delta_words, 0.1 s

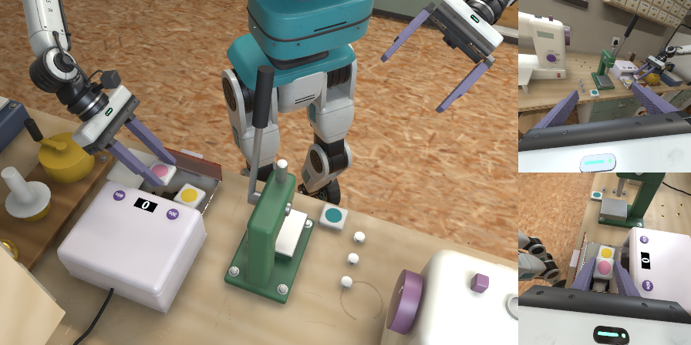R -187 702 533, 60 76 -24, -36 0 -93, 45. L 292 560 636, -69 34 -64, -72 -37 58, 128. Camera 1643, 0 80 60, 100 -1 0

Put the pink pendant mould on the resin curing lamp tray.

R left 12 down 26 away 1 tipaway 0 close 9 L right 0
